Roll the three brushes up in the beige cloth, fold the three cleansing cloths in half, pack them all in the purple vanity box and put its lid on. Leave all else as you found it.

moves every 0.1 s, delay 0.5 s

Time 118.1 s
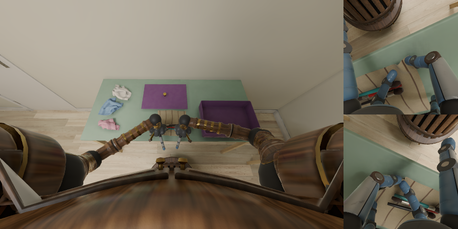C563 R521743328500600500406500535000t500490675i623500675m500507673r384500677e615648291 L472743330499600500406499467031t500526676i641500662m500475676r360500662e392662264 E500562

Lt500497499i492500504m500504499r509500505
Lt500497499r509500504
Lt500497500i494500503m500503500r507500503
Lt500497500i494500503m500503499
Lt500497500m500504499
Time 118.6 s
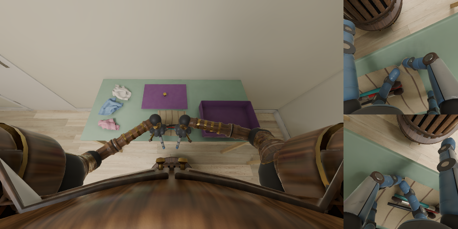C563 R521743328500600500406500535000t500490675i623500675m500507673r384500677e616648291 L472743330500600500406500467015t500519674i628500671m500485672r372500670e392662264 E500562

Lm500501500
Lt500502502i498500501m500497503r502500501
Lt500504503m500494504
Lt500505504i500500499m500493505r499500500
Li505500498m500494504r495500498
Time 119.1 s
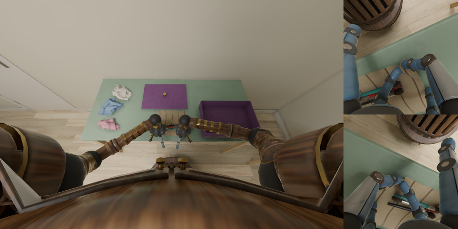C563 R521743328500600500406500535000t500490675i623500675m500507673r384500677e616648291 L472743330500600500406500467005t500515673i619500676m500489671r383500676e392662264 E500562

Lt500504503i510500495r491500496
Li512500494m500497502r489500494
Lt500502501i512500493m500500501r488500493
Lt500497499i507500495m500506497r492500495
Lt500492496i499500500m500513492r500499500
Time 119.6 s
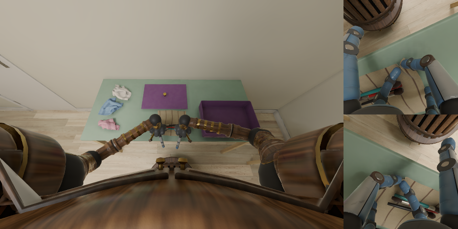C563 R521743328500600500406500535000t500490675i623500675m500507673r384500677e616648291 L472743330500600500406500467010t500515675i615500677m500486674r384500677e392662264 E500562

Lt500491496i493500504m500514492r508500504
Li493500504r508500505
Li493500504r509500505
Lt500495497i492500504r507500504
Lm500508496r506500503
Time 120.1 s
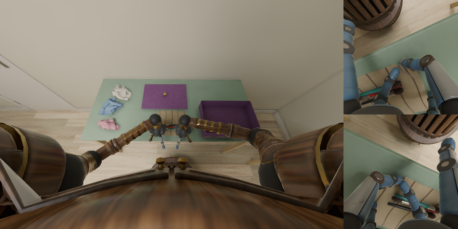C563 R521743328500600500406500535000t500490675i623500675m500507673r384500677e615648291 L472743330500600500406500467011t500516676i630500669m500485676r370500669e392662264 E500562

Li495500503r504500502
hold
R500499499 Lr502500501
R500497500 L500497499t500494497
R501495500 L499495500i499500500
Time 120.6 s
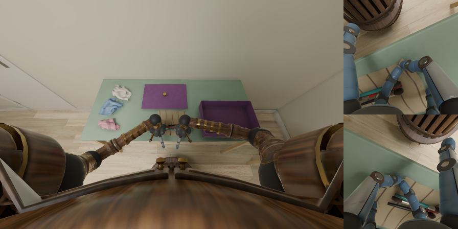C563 R521743328500600500406500535000t500490675i623500675m500507673r384500677e616648291 L472743330500600500406500467000t500511674i621500674m500492672r380500675e392662264 E500562

R501493500 L499493500m500508495
R501493501 L499492500
R501493501 L499492500m500509495
R501493501 L499492500
R501493500 L500493500
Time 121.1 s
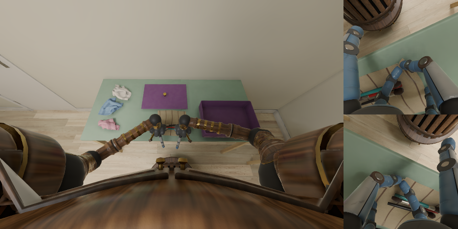C563 R521743328500600500406500535000t500490675i623500675m500507673r384500677e616648291 L472743329500600500406500467000t500511674i616500677m500492673r384500677e392662264 E500562

R500495500 L500494500t500493496
R500497500
hold
hold
R500498500 L500498500
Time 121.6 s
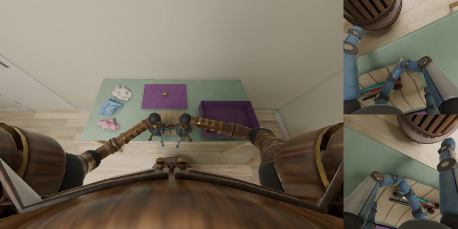C563 R522739329500600500406500535000t500490675i623500675m500507673r384500677e617647291 L472739330500600500406500467000t500511675i615500677m500492673r384500677e391662265 E500562

R500496502 L500496502
R500495504 L500494504e504503500
R500493506 L500493505e505503500
R500492507 L499493506
R501493507 L499493507
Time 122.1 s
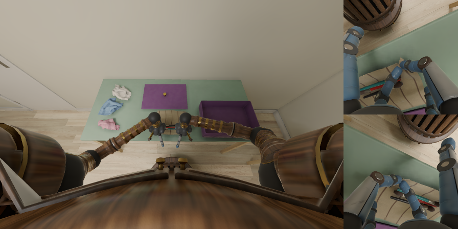C563 R522738329500600500406500535000t500490675i623500675m500507673r384500677e617646292 L472738330500600500406500467000t500511675i615500677m500492673r384500677e391662265 E500562

R501495508 L500494508
R500495509 L499495509
R500495510 L500495510501500500500
R500495511 L500495511
R500496511 L500497511
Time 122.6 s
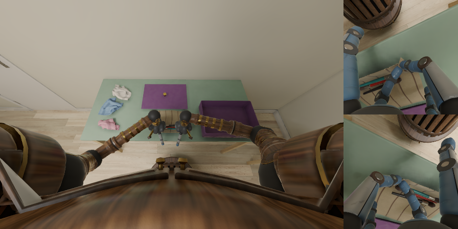C563 R522735332500600500406500535000t500490675i623500675m500507673r384500677e617646293 L471735333500600500406500467000t500511675i615500677m500492673r384500677e392662265 E500562

R499498511 L500498511
R500499512 L500498511
R500500511 L500500510e509503504
R500501510 L500501510
R500501510 L500501511
